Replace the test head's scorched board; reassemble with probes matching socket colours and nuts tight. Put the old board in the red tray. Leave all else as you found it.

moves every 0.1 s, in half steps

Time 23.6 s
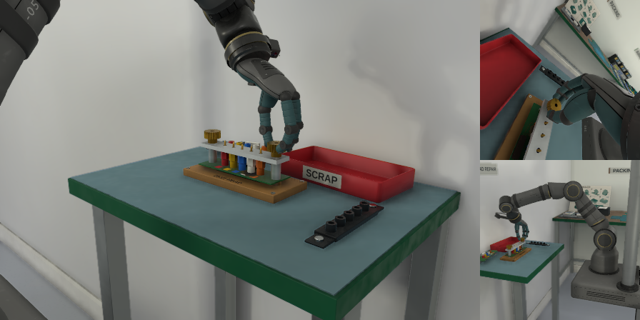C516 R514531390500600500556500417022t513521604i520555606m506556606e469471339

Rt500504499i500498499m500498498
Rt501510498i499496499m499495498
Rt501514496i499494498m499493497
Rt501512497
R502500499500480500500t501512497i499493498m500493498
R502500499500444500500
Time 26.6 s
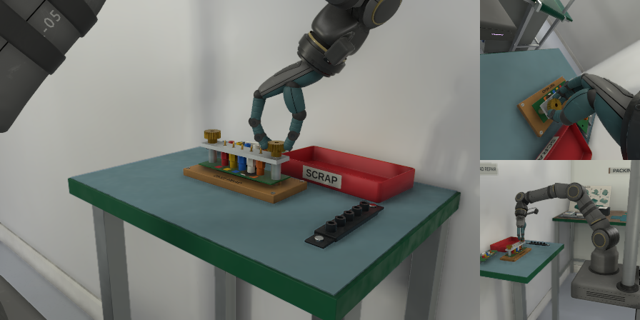C516 R514531390500600500410500544019t513523604i520554605m505555605e484474326

hold
R502500499500506500500t499511497i499494499m500494498
R500500500500518500500t500505499i500497499m500497499
R500500500500548500500t500499500i500500499m500501500
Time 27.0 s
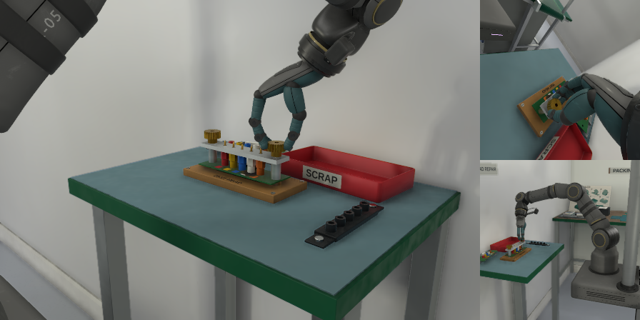C516 R514531390500600500412500547019t512523604i520554605m505555605e484473326

R501500502498582501500i500501500
R500500500498614501500t501499500i500502500m500502500
R500500500500632500500t501498500i500503500m500502500
R501498497500640500500t501497500i500504500m500504500
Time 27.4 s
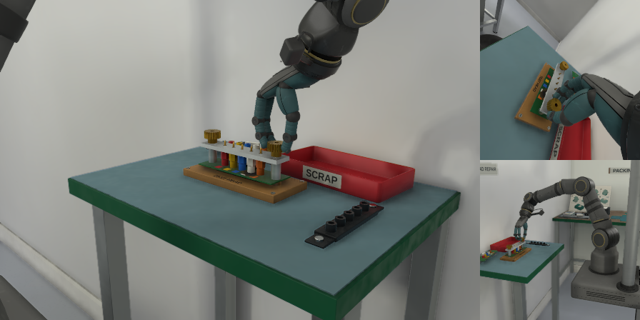C516 R514532390500600499451500587024t513520604i520557605m505557605e473465319

R502498499500640500500t500495500i500505500m500505500
R504498498500630500500t500497500
R502500499501618497500
R502500499501608497500
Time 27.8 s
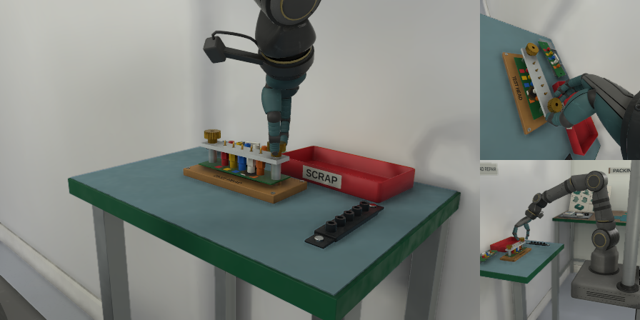C516 R514532390499600499518501598032t513517604i520561605m505561605e457459314

R500498500502600499500
R499498503502594499500
R501498502502592499500
R502498504500598500500
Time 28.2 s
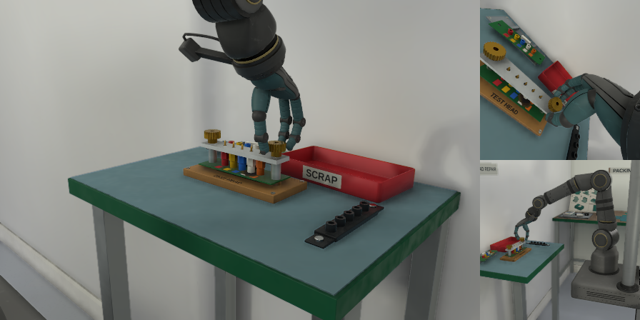C516 R513532390499600499573501568033t513517604i520562605m505562605e451458312

R505498502501604497500
R505496502501616497500
R507496501500628496500
R504496500501638497500
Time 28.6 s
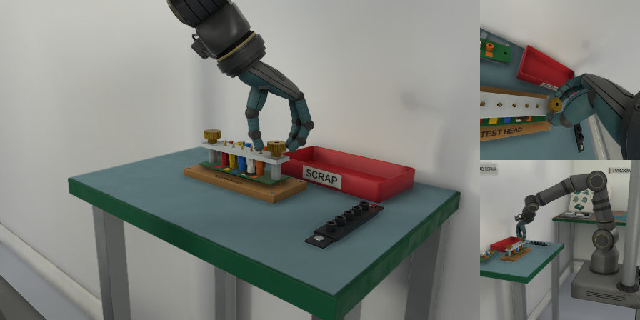C516 R514532390499600500599501510033t513517604i520562605m505562605e456459318

R504498500499642498500
R502500499499640498500
R500502500497632499500
R499500498497604499500
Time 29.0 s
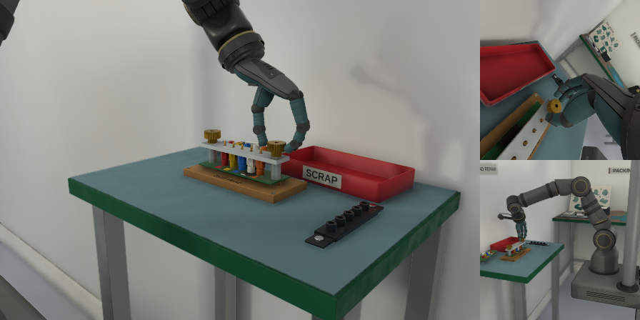C516 R514531390499600501576501435033t513517604i520562605m505562605e466467333

R499500498497562499500
hold
hold
hold
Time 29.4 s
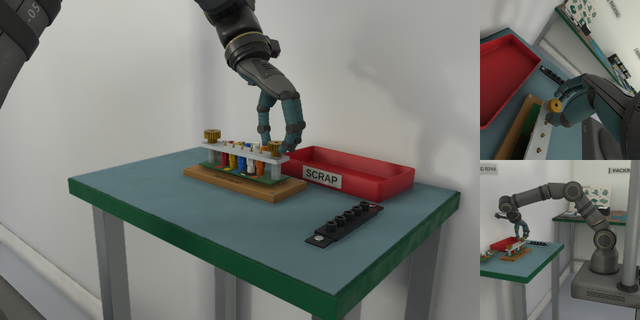C516 R514532390500600500556500417033t513517604i520562605m505562605e469471339

hold
Rt500505501i500496501m500495500
hold
Rt500505500i500495500m500494500
Rt500506500i499493500m500494500
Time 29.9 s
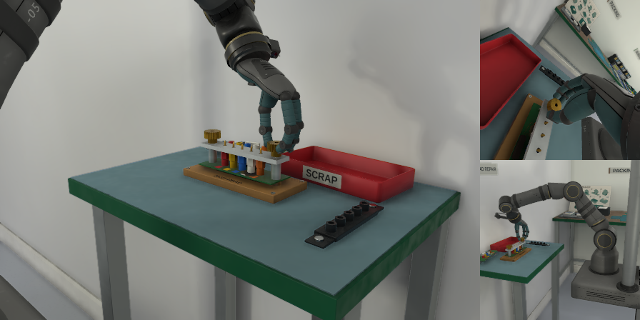C516 R514532390500600500556500417023t513521605i520557606m505556606e469471339

Rt500505500i500493500m500494500
Rt500500499i500496500m500500499
Rt500506498i499497498m500497498
Rt501512497i499496498m500495498
Rt501513497i499495498m500493498
Rt501510498m500495499
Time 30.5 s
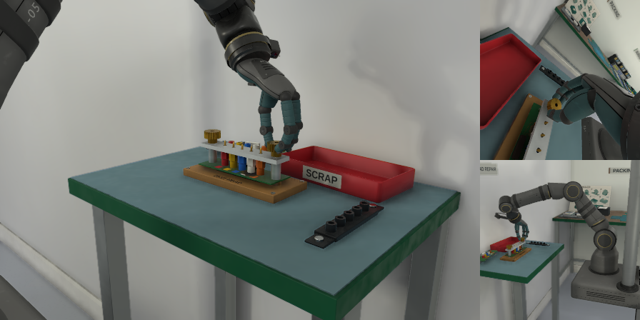C516 R514532390500600500556500417019t513523604i520555605m505555606e469471339

R502500499500480500500m500495498
R502500499502444499500
R502498499502408499500
R502498499501386502500
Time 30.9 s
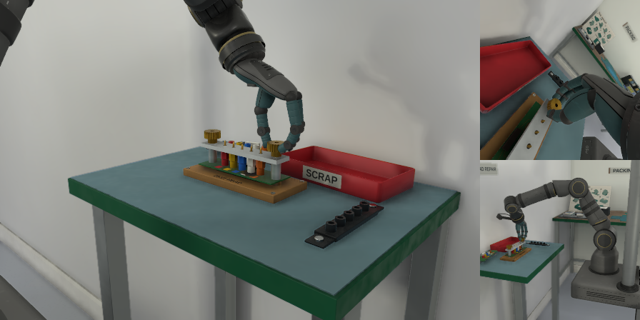C516 R514532390500600500580500440019t513523605i520554605m505555605e466467334

R502500499500376500500t500511497
R502500499500374500500m500495498
R500500500500372500500
R500500500501372502500t500513496i499494498m500494498
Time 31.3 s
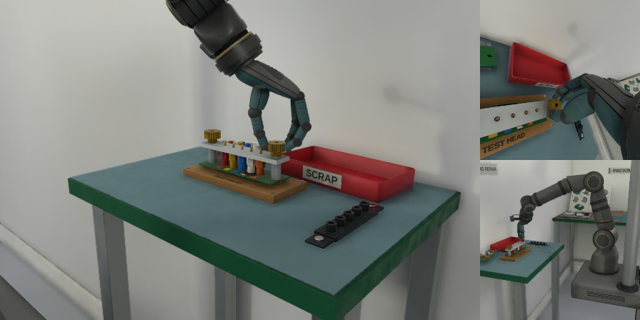C516 R514532390499600499600501510019t513523604i520554605m505555605e457460320

R500500500501378502500t500514496
R500500500502392499500t500513496i499493498m500493498
R502500499502404499500
R502500499502410499500t500512497m500492497
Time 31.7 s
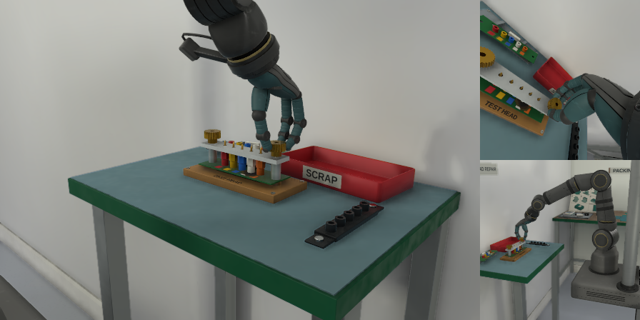C516 R514532390500600499574501567019t513524604i521555605m505555606e451458312

R503500501501410502500
R503500501501408502500
R503500501501398502500
R501500502503386501500
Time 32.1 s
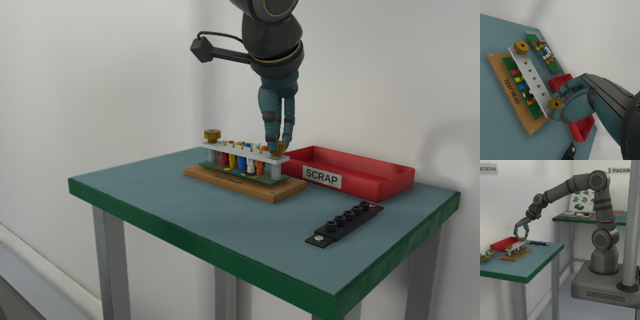C516 R514532390500600498528502596019t513524604i521555605m505555605e455458313

R501500502504376503500
R501498502504372503500e597530530
R501500502502370504500
R501498502502372504500
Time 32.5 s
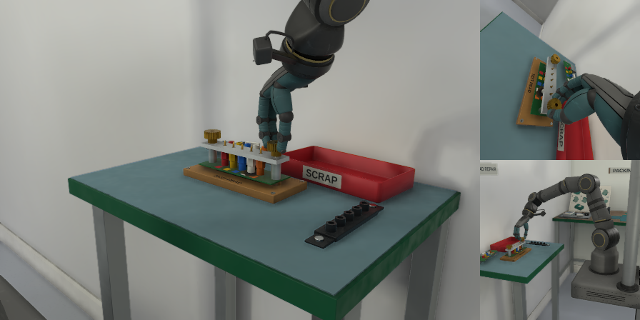C516 R514531390501600500456501590019t513523605i521554605m505555605e469463318

R500500500501374502500
R500500500501382502500
R502500499501412502500
hold
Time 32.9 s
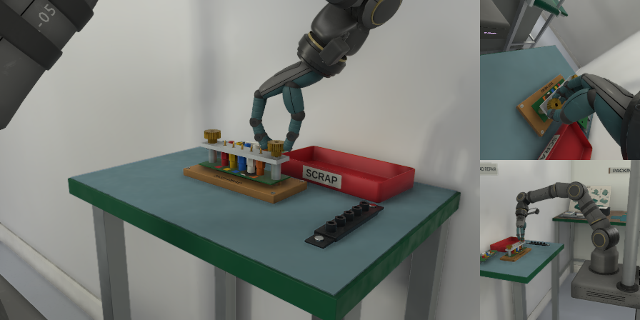C516 R514532390500600500412500547019t513523605i521554605m505554605e483472325

R502500499500482500500
hold
hold
R500500500498506501500t500511497i499494499m500494498
